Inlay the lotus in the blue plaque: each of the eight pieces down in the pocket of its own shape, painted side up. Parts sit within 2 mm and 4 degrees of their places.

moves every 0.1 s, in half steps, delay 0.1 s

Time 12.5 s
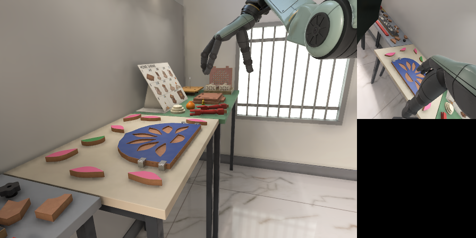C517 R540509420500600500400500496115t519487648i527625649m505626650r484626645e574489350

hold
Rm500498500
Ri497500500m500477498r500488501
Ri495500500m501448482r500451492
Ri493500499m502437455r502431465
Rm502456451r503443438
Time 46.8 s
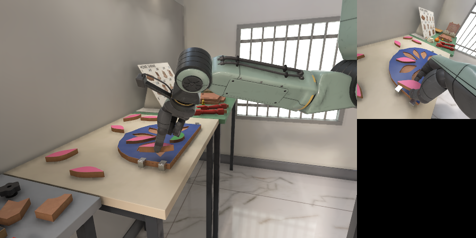C517 R485557390463593501505501600014t520533649i520579650m508554576r487551568e593515355

R518500563501474502500
R516500562501474502500
R516498562503474501500
R516498562503474501500
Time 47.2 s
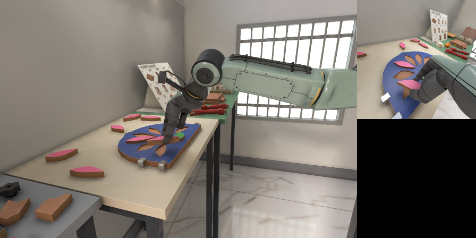C517 R489557403464593493484501599014t520533649i520579650m508554576r487551568e599514350

R516500562503474501500
R516500562503474501500
R514498565501474502500
R515498567500474500500
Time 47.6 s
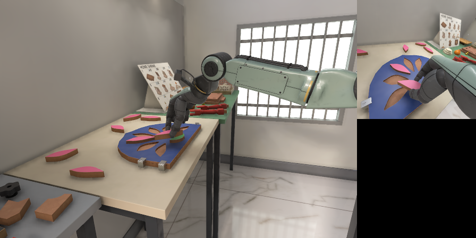C517 R492557416465593486464500593014t520533649i520579650m508554576r487551568e596514345

R518500568502472499500
R518500568502470499500
R518502574502468499500
R520504582502466499500
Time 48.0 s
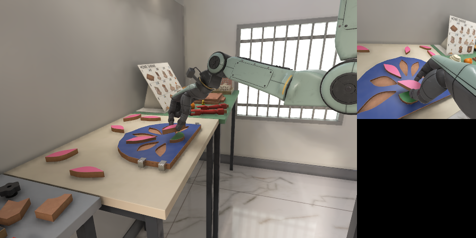C517 R496557431469593479444500583014t520533649i520579650m508554576r487551568e586515350

R521504586500464500500
R521510584500464500500
R517514572502468499500
R513516546502480499500
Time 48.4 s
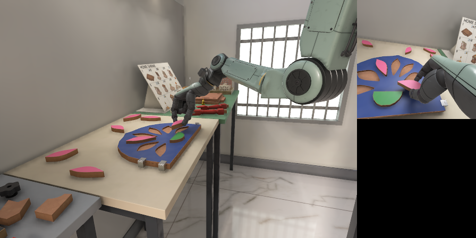C517 R500559449475592471424500565014t520533649i520579650m508554576r487551568e576514368

R507514521502490499500
R502508506
R500504500
hold
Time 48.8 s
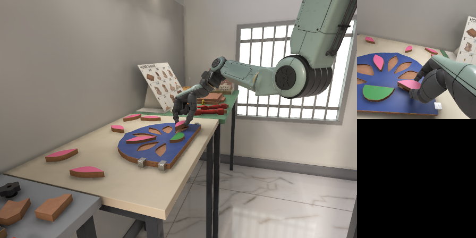C517 R502562454477593470420499559014t520533649i520579650m508554576r487551568e573512377

hold
hold
R500500500
R500504500499502498500
R502508499499504498500
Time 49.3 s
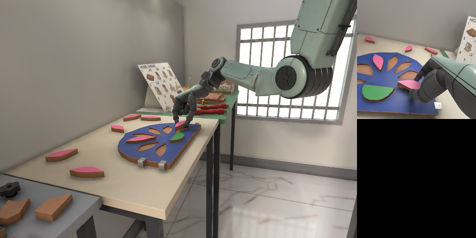C517 R502562454477593470420499560014t520533649i520579650m508554576r487551568e573512377

R502512499
R502512499
R500508500
R500504500
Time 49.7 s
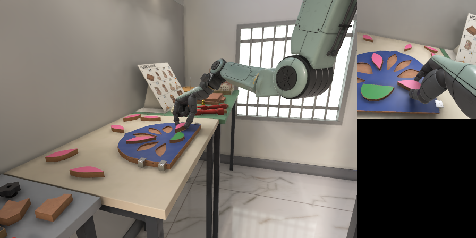C517 R502564454478593470421500561014t520533649i520579650m508554576r487551568e573513376

R500502500
hold
hold
R500500500t501508498i501493498r500501500
R500502500t500503499i500497499
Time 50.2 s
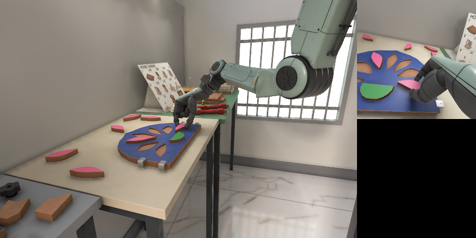C517 R502565454478593470421500561014t520533649i520579650m508554576r487551568e573513376

Rt500499500i500501500r500499500
Rr500499500
R500500500t500499500
Rt500499500i500501500
Rt500496500i500503500
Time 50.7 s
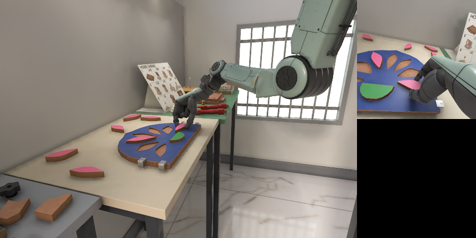C517 R502565454478593470421500561016t520532649i520581650m508554576r487550568e573513376

Rt500494500i499506499m500499504r500499503
Rt500493500i499504499m500499508r500499506
R500498500t500496500i500501500m500499508r500499506
R500494500t500496500i500502500m500500507r500499507
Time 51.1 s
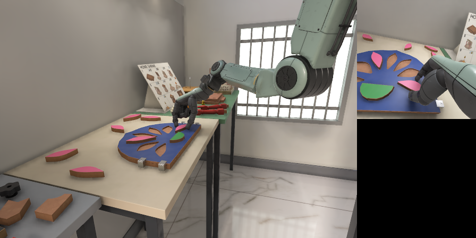C517 R502565454478593470421500561024t520526648i520586650m508553581r487549571e573513376

R500486500t500495500i500505500m500499504r500499506
R500478500t500493500i500508500m500500503
R495474497t500493500i500508500m500500502r500500502
R480476490500502500500m500501502
